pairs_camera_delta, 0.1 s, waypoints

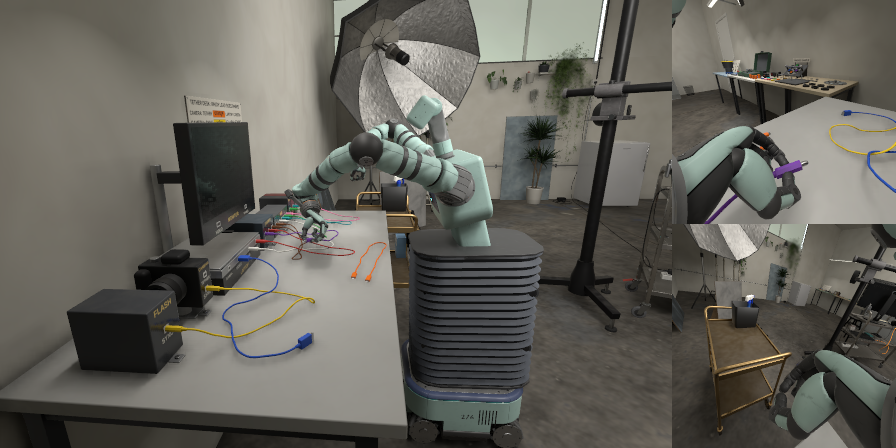R 97 -211 1774, -22 73 65, 87 -15 47, 0, tips 14 32 90, 15 48 92, 5 36 62. L -77 57 1065, -32 87 -37, -87 -11 48, 1, tips 14 -28 90, 16 -46 92, 5 -38 53. Base. Camera 423, -2 -96 -27

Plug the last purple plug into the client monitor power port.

R: position x=+0 y=+0 z=+0 rotation rx=+0.0 ry=+0.0 rz=+0.1 grip=+1 thumb thumb_x=+1 thumb_y=+0 thumb_z=+1 index index_x=+0 index_y=+0 index_z=+0 middle middle_x=+0 middle_y=+0 middle_z=+0 | L: position x=-9 y=-9 z=+1 rotation rx=+0.2 ry=+4.3 rz=+1.1 grip=-1 thumb thumb_x=+2 thumb_y=-12 thumb_z=-6 index index_x=+2 index_y=+11 index_z=-7 middle middle_x=+0 middle_y=+0 middle_z=+0 | base forward=+0 left=+0 turn_left=+0.0
